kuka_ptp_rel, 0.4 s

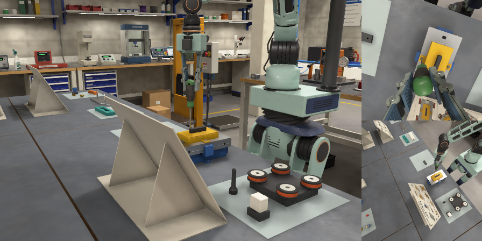R joints -38 16 -60 118 17 55 117, 405 -100 262, 0 0 -100, -54 84 0, 31. Torso joints 443. Base. Camera 1078 878 442, -52 -81 -26, -84 54 0

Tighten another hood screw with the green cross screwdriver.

PTP_REL {A1 -1.73, A2 -0.98, A3 -1.53, A4 -0.11, A5 -0.93, A6 0.51, A7 4.99}
GRIP(0.0)
